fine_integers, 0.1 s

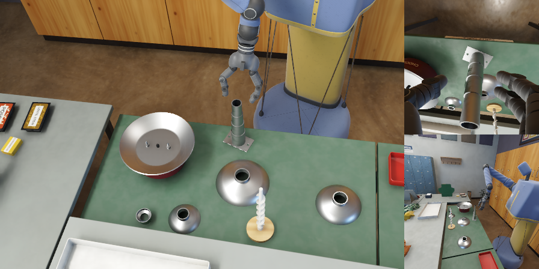R 595 -70 215, 39 3 -92, -29 95 -9, 84, tips 0 -55 177, 15 52 178, -15 52 178. Base. Camera 1595 496 1560, -46 -36 -81, -50 86 -10
59496,-7026,21506,-4269,27063,-431,8431,0,-5451,17683,1517,5231,17802,-1517,5230,17802,0,0,0

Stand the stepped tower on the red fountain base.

61045,-5806,19856,-3071,27197,594,8437,0,-5428,17683,1517,5183,17799,-1517,5183,17799,0,-11,1
